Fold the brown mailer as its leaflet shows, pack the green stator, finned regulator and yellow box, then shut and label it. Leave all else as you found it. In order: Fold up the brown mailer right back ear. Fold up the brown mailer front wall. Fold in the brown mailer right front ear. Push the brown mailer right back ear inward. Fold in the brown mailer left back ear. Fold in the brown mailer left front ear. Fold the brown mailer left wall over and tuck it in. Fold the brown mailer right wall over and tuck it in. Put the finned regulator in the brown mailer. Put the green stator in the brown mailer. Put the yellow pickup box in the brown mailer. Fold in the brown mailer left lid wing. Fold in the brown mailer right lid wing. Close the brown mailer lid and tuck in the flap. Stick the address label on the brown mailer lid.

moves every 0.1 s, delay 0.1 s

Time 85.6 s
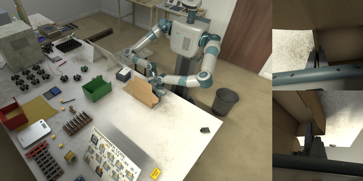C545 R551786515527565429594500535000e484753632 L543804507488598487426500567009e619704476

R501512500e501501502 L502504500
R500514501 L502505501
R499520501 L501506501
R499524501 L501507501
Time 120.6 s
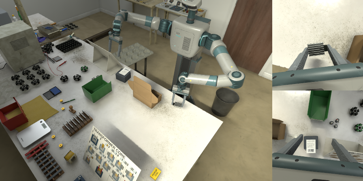C545 R447730596482596480426500567110e469679694 L582783486494598484406500535071e663697468

L450499546501512500500e435506506
L451499546501512501500e436506510
L451498546500512501500e438504512
L451498546500512501500e438506516
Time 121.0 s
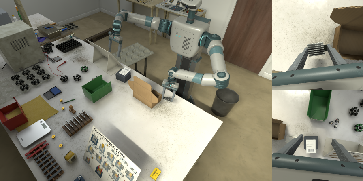C545 R447730596482596480426500567110e469679694 L563783502492599485413501550071e640699469

L451498546500512501500e439503519
L451499546500512501500
L454499543500512501500
L469499530
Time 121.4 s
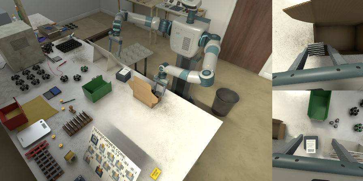C545 R447730597482596480426500567110e469679694 L545783518490599486421500562071e618700476

L486499514500504501500
hold
hold
L502499500
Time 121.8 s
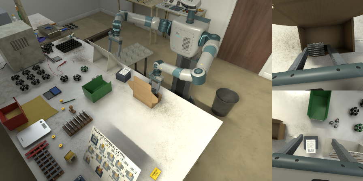C545 R447730597482596480426500567110e469679694 L537783526488598487426500567071e609701480

L500502501
L498518503
L497536505
L498548504e494530509
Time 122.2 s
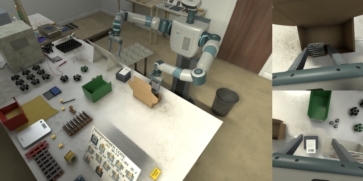C545 R447730597482596480426501567110e469679694 L536786526488598487426500567071e608705481

L499548502
L501542501
L502534501
L502521501
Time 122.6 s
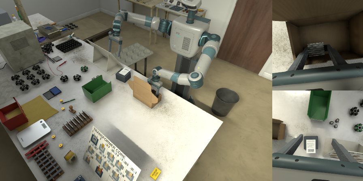C545 R447730596482596480426500567110e469679694 L536803527488598487426500567071e607715484

L501510500500500500510
hold
hold
hold
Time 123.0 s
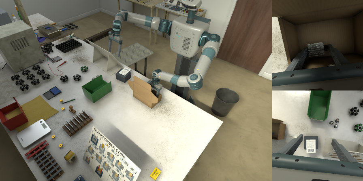C545 R447730597482596480426501567110e469679694 L536807527488598487426500567081e607717485

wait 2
L502477500
L502455500e498470493
L503439501
L506438502
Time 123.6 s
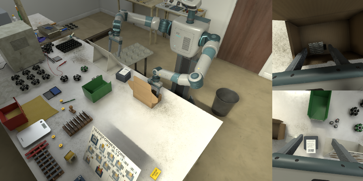C545 R447730596482596480426501567110e469679694 L536795527488598487426500567081e607709482

L514441498
L523446492501500499496
L532450486e527466484
L538453483
